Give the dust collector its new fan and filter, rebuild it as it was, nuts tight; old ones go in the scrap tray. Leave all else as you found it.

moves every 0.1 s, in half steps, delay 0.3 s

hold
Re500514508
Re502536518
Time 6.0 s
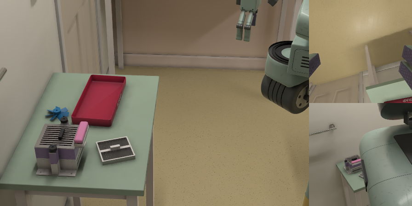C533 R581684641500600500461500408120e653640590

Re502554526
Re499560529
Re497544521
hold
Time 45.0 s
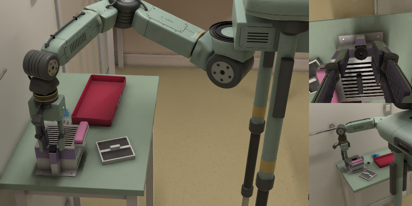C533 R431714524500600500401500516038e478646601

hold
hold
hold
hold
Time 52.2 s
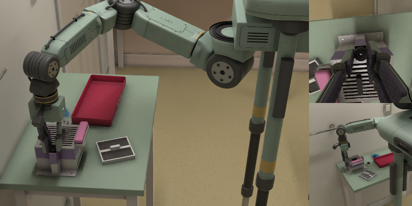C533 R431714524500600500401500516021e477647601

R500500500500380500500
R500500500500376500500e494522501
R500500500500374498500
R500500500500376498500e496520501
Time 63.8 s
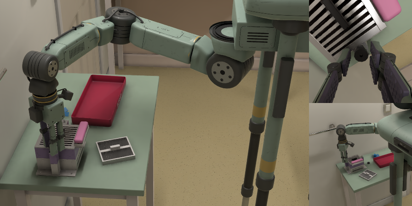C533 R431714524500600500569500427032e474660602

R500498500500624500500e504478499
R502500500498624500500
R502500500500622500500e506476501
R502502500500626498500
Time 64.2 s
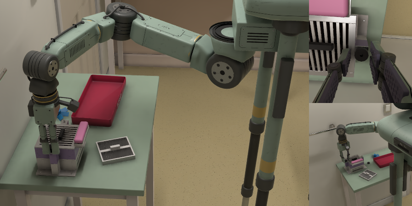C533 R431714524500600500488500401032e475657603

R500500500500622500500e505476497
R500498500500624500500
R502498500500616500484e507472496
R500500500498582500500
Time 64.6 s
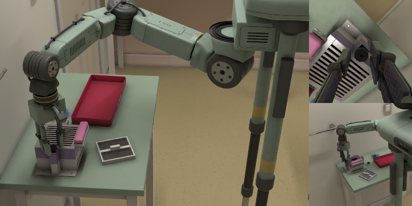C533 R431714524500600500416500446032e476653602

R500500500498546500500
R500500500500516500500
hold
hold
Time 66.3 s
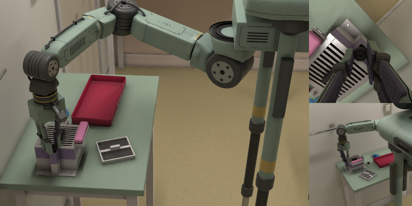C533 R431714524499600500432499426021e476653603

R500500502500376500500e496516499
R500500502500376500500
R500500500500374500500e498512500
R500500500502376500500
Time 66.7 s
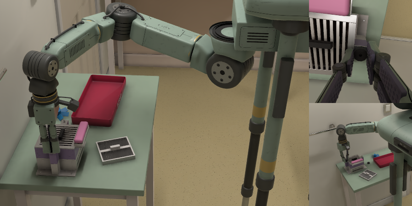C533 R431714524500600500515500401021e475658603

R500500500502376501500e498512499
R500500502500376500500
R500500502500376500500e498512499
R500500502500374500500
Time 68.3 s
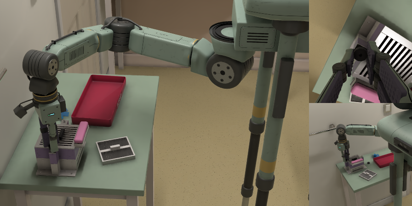C533 R431713524500600500446500584021e473667602

R500498500500500500500
hold
R500498500
R500488500
R502476501500506500500
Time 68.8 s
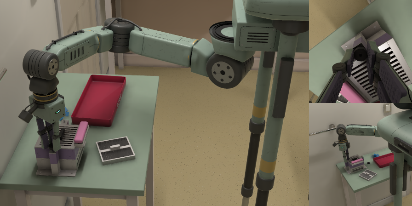C533 R431713524500600500422500563021e473668602

R508466515500530500500e507478511
R514464532500560500500e517464529
R521474551500588500500e533446550
R524488558500606500500e539454558
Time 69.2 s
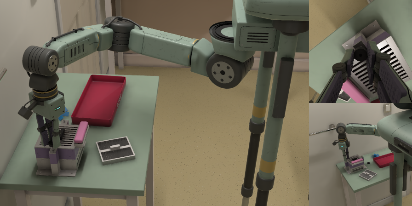C533 R432710524500600500424500565021e473667602

R526498564500616498500e541468560
R525502562500616498500e540480556
R526504564500618498500e545482557
R527504561500614500500e546482553
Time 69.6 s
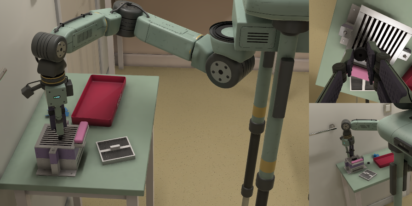C533 R436705534499600500479500598021e479658611

R526504564500618500500e550480552
R526504564500618498500e551478547
R526508564500618498500e550486545
R526514564501618498500e550494545
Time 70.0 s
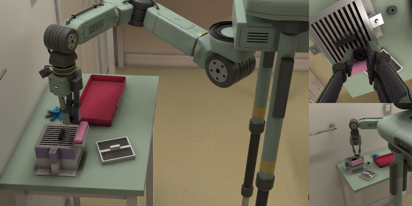C533 R441706547499600500557501582021e488655622

R525530562500616498500
R524552558500610500500
R521582551502592500500e537520534
R515602536502566500500e522528523
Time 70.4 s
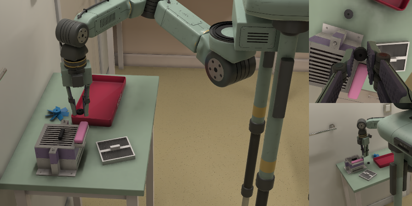C533 R447709562500600499600500503021e501652635

R509598520500538500500e507534513
R504580509500518500500e500534508
R500552502e497526505
R500534500e496518501
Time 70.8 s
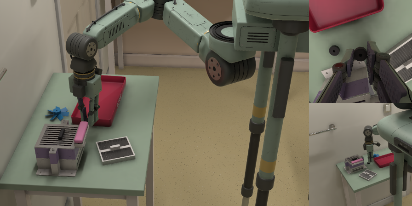C533 R450726569500600500590500456021e506655639

R500516500e500504502
hold
hold
R500502500500500500512
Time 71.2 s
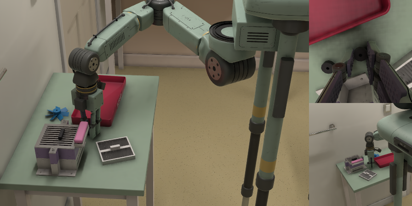C533 R451736570500600500588500452021e506661640

hold
hold
hold
R500498500
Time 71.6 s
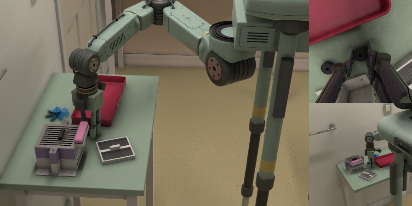C533 R451736570500600500588500452025e506661640

R500496500
R500492500
R500480500
R500462498
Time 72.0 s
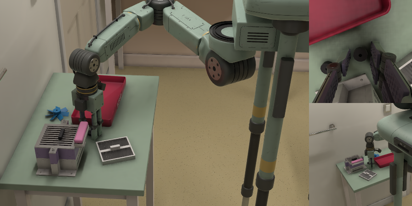C533 R451736570500600500588500452033e506661640

R497430497
R494404491500496500500e502454489
R485392473500488500500e486448477
R474396451500480498500e463454460
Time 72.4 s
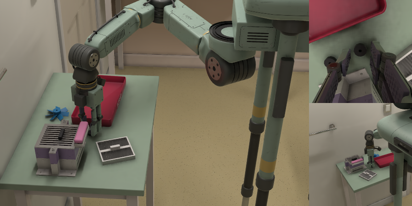C533 R451730570500600500588500452033e506659640

R459422426500470498500e438470441
R448452406500460500495e422486424
R442480397500456500500e416500416
R448498406500460500500e427508421
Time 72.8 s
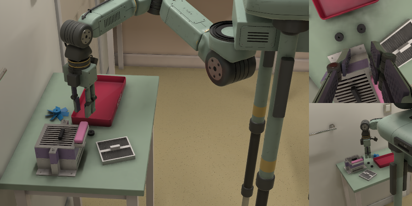C533 R447709563500600500592500461033e504650636

R463516431500472500500
R478524462500484502500
R490520486
hold
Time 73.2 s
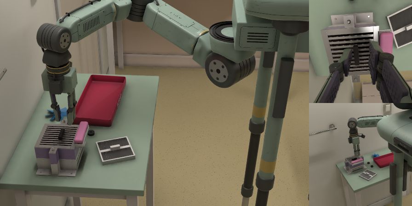C533 R436705544501600500599499488028e488649620

hold
hold
hold
hold
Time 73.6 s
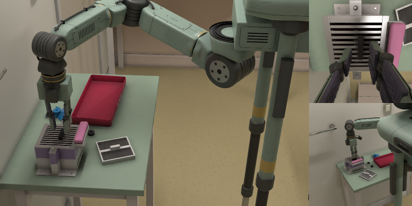C533 R434708540500600500600500493028e484651615

R500510500
R500520500498498500500
R500526500
R500524500500500500500
R498518500
R498514500500500500472
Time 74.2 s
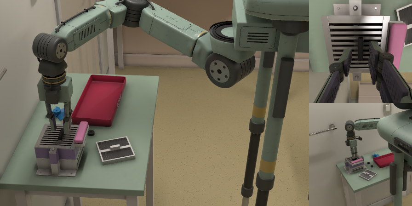C533 R434711540500600500600500493028e484653616

hold
hold
hold
hold
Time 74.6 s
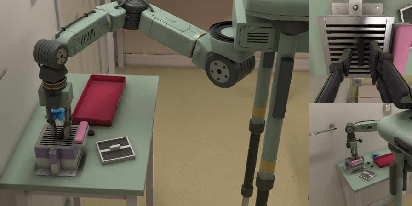C533 R434714541500600500600500493027e483655616

R500500500
hold
hold
R500496500
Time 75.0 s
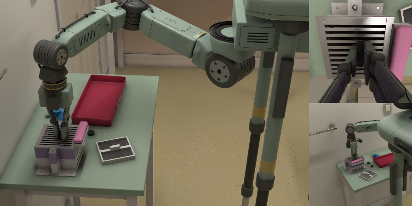C533 R434714541500600500600500493010e483655616

R500478500e503482497
R502458501500498500500
R515448513500488500500
R535454526500472500500
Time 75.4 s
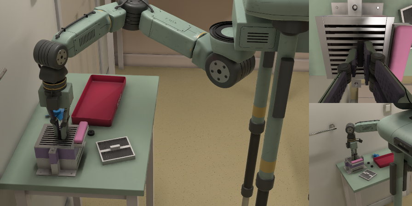C533 R434714541500600500600500493009e483655616

R561480547500450500500e544498555
R581506563500432500500e559514574
R594526574502422500500e570534584
R597532575501420498500e575544581
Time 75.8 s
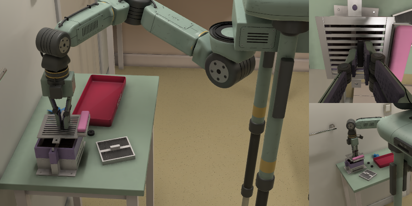C533 R437706543500600500600500503009e487651619

R599536577501418498500e584546576
R599536577500418498500e596548573
R596534573500420498500e600550564
R598538575501420498500e612556561
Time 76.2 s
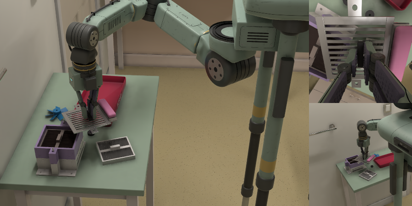C533 R455709557499600500586501552009e501656635

R591548570501424498500e613558549
R581560563502432500500e612560539
R560572545501450498500
R533572525501472498500
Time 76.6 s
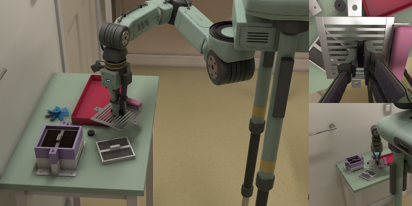C533 R475717573499600499543501590009e522667650

R513558509
R502536501500498500500
R500516500
R500504500
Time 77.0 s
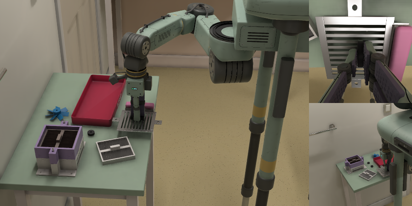C533 R488732583500600500507500600009e541680655

hold
hold
R500500500
hold
hold
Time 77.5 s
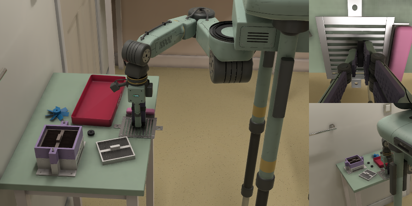C533 R488735582500600500507500600009e541681655

hold
hold
hold
hold
hold
R500500500500500500511
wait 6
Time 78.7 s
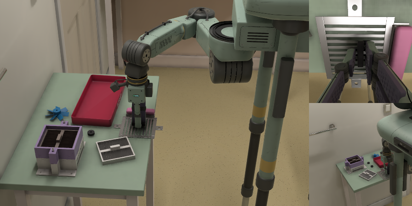C533 R488735582500600500507500600020e541681655

R500498500
R500494500
R500480500
R497462497500504500500
R485446487500522500500
R465438474500542500507
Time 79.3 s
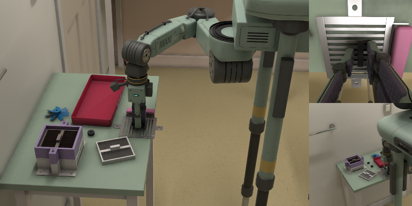C533 R488734582500600500507500600020e541681655

R435444454500560500500e406448476
R412456435500570500500e379444457
R400466426500576500500e373448444
R399470424500576500500e381456434
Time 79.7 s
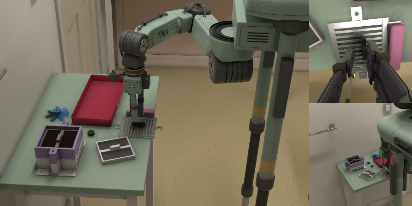C533 R485724580500600500522500598022e535676654

R397472422500578500500e392458429
R397472424499576502500e405460424
R395472423499578502500
R399474424500576502500
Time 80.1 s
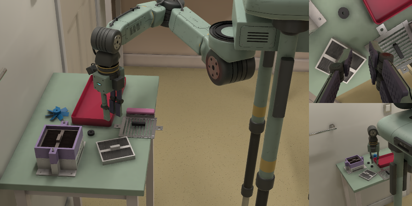C533 R466716566501600500568499574027e510665643

R404482429500570502500
R420496441500560502500e446484429
R443512462499546502500e466494453
R471522480499528502500
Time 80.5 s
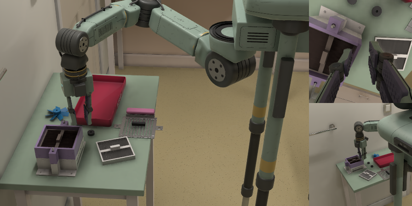C533 R445710550501600500596499528027e491658627

R488518495499514502500
hold
hold
R500500500
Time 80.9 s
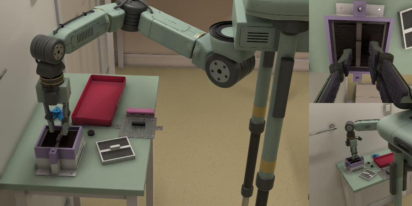C533 R432712540501600500600499494027e482656615

R500502500
R498510500
R498520500
R498526500
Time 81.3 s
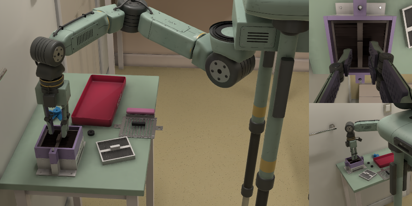C533 R432712541500600500600500493027e483657616

R500526500
R500518500
R500512500502500500473
R500506500
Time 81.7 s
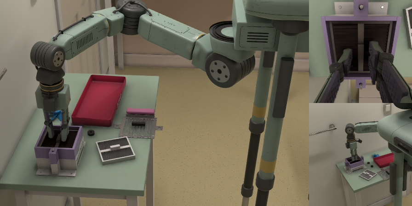C533 R432717541500600499600500493027e482659616

R502502500500500500500
hold
hold
hold
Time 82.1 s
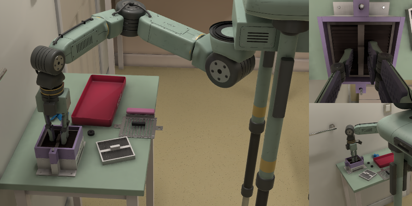C533 R432719541500600500600500493017e482660616

hold
hold
R500500500500500502500
R502498500500500508500
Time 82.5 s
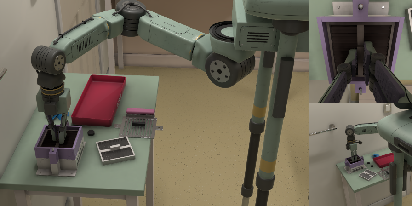C533 R432719541500600500600500493009e482660616

R504494501500500518500e513482513
R508490500501500531500
R510486500503500538500
R510486500504500540500
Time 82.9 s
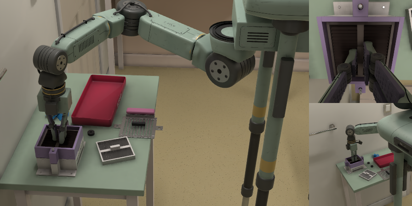C533 R432718541497600500600503493009e482660617

R510488500503500538500
R508490500501500531500
R504494501501500522500e513486509
R496498501
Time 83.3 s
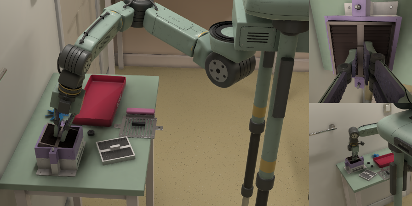C533 R434715540470595502595530493009e487655622

R488500501499500496500
R482502502499500478500
R478502501497500464500
R480496501497500453500
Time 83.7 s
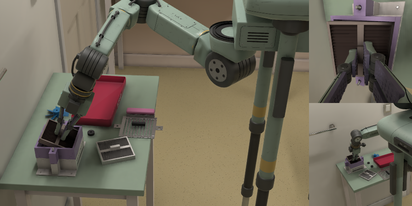C533 R435714540459591503591541494009e490652624

R482488502497500447500e465510457
R484480502496500443500e460508446
R486478501497500447500e462508443
R498476499499500478500
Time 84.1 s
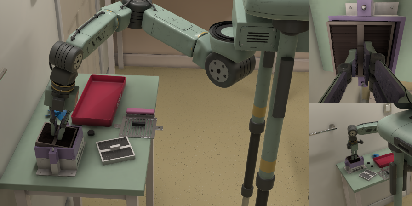C533 R431714541484599501598516493009e486655620

R508474500500500508500
R512466514501500520500
R512468532500500516500
R523482569500502508500e547486559
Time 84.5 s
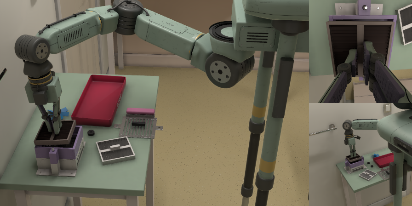C533 R430710541510600499599490493009e480656611

R535496601500504502500e567496580
R543506627e584506593
R545514635500504498500e592514591
R547518635e598516583
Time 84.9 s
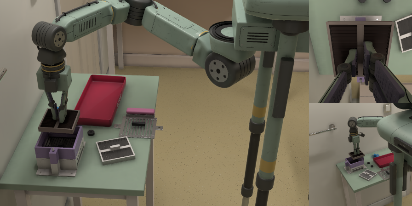C533 R433705550499600500600501492009e487652620

R548520637501504498500e603520576
R547526633e602524566
R542540622502502500500e596532555
R530564591502502500500e571538538
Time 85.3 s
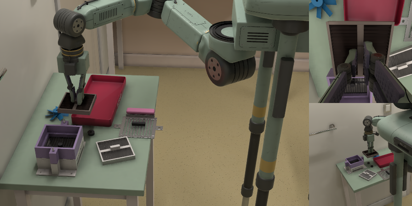C533 R443707578500600499599500490009e505654639

R517582553e541544523
R508584525e515542511
R502572508e505532505
R500550500
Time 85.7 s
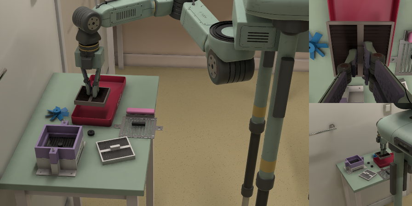C533 R451718600500600500599500488009e525661650

R500526498
R500510500
hold
hold
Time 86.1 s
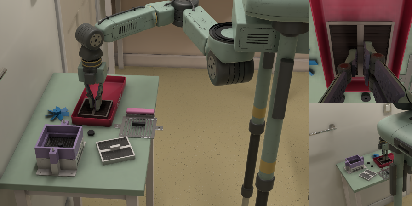C533 R451731602500600500599500488009e527668651

R500502500500500500512
hold
hold
hold
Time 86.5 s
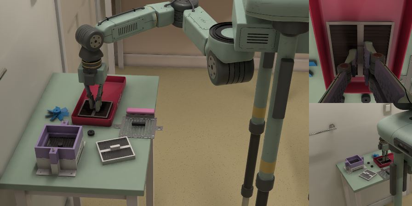C533 R451732602500600500599500488009e526669652

hold
R500498498
R500496498
R500482500
R500464500
